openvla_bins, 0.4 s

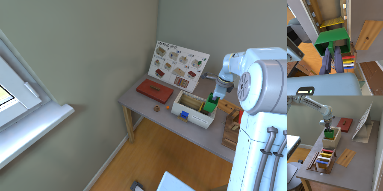R 373 4 623, 1 69 72, 53 -62 58, 9. Base. Camera 640, 0 -70 -72

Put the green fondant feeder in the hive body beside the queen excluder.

129 134 134 128 129 129 0 128 128 128
